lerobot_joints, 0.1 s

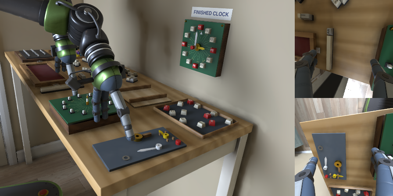R joints 11 -15 89 -50 -56 -92, 387 -361 868, 14 -11 -98, -26 96 -14, 126, tips 0 -75 145, 12 75 147, -12 75 146. L joints -54 -6 87 4 -59 157, 295 -42 880, 0 33 -95, 27 -91 -31, 126, tips 0 76 145, 12 -74 147, -12 -74 147. Torso joints 838. Base. Camera 285 -836 1129, 33 87 -37, 94 -33 6
{"right_j1.pos": 10.6, "right_j2.pos": -14.7, "right_j3.pos": 89.1, "right_j4.pos": -50.0, "right_j5.pos": -55.9, "right_j6.pos": -91.6, "right_grip.pos": 100, "right_thumb_x.pos": 0.0, "right_thumb_y.pos": -75.5, "right_thumb_z.pos": 145.3, "right_index_x.pos": 11.5, "right_index_y.pos": 74.6, "right_index_z.pos": 146.9, "right_middle_x.pos": -11.5, "right_middle_y.pos": 74.6, "right_middle_z.pos": 146.0, "left_j1.pos": -54.4, "left_j2.pos": -5.7, "left_j3.pos": 87.0, "left_j4.pos": 3.6, "left_j5.pos": -59.2, "left_j6.pos": 156.7, "left_grip.pos": 100, "left_thumb_x.pos": 0.0, "left_thumb_y.pos": 75.9, "left_thumb_z.pos": 145.1, "left_index_x.pos": 11.5, "left_index_y.pos": -74.1, "left_index_z.pos": 146.5, "left_middle_x.pos": -11.5, "left_middle_y.pos": -74.1, "left_middle_z.pos": 146.5, "t1.pos": 837.5, "forward.pos": 0.0, "left.pos": 0.0, "turn_left.pos": 0.0}

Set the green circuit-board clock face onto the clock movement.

{"right_j1.pos": 10.4, "right_j2.pos": -14.5, "right_j3.pos": 88.2, "right_j4.pos": -49.5, "right_j5.pos": -55.7, "right_j6.pos": -91.2, "right_grip.pos": 100, "right_thumb_x.pos": 0.0, "right_thumb_y.pos": -75.6, "right_thumb_z.pos": 144.9, "right_index_x.pos": 11.5, "right_index_y.pos": 90.2, "right_index_z.pos": 138.7, "right_middle_x.pos": -11.5, "right_middle_y.pos": 87.6, "right_middle_z.pos": 139.5, "left_j1.pos": -54.3, "left_j2.pos": -5.4, "left_j3.pos": 86.4, "left_j4.pos": 4.2, "left_j5.pos": -57.5, "left_j6.pos": 156.3, "left_grip.pos": 100, "left_thumb_x.pos": 0.0, "left_thumb_y.pos": 92.3, "left_thumb_z.pos": 134.8, "left_index_x.pos": 11.5, "left_index_y.pos": -74.1, "left_index_z.pos": 146.5, "left_middle_x.pos": -11.5, "left_middle_y.pos": -74.1, "left_middle_z.pos": 146.5, "t1.pos": 837.5, "forward.pos": 0.0, "left.pos": 0.1, "turn_left.pos": 0.0}
